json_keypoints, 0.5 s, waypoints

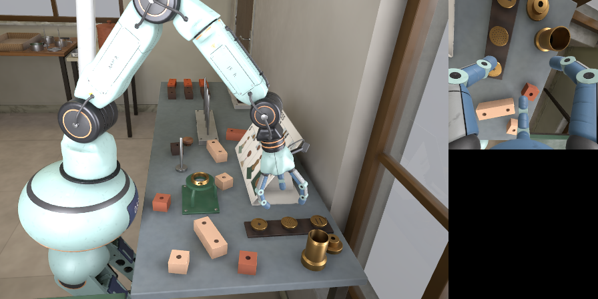R 499 -164 172, 26 -9 -96, -21 -98 4, 87, tips 0 -52 147, 45 26 147, -45 26 147. Base. Camera 236 -897 728, 11 87 -48, 99 -11 4
{"arm": {"points": [467.8, -152.9, 287.0, 510.3, -111.8, 169.6, 487.4, -216.7, 173.8], "thumb": [0.0, -51.9, 147.1], "index": [44.6, 25.9, 146.8], "middle": [-44.7, 25.9, 146.7]}, "base": [0.0, 0.0, 0.000]}

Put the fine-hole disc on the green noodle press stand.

{"arm": {"points": [561.9, -114.1, 199.1, 559.3, -60.6, 78.9, 564.8, -168.5, 79.2], "thumb": [0.0, -51.9, 147.2], "index": [45.0, 26.2, 146.9], "middle": [-45.2, 26.1, 146.7]}, "base": [-0.1, 0.0, 0.000]}
